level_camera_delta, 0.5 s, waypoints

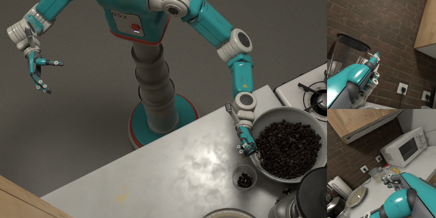R -368 936 516, 91 14 -39, -41 11 -91, 63, tips 10 -8 81, 14 69 82, 3 70 83, -8 70 80, -19 69 68. L 87 994 299, -64 4 -77, -69 40 60, 0, tips 41 -64 52, 15 -29 38, 4 -30 37, -8 -28 31, -19 -29 31. Camera 2162, -8 91 40, 100 9 0

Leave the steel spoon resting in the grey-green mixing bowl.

R500500500500500500500 L533546502516474476500t501501501i500499498m500499498r500499499l500500500
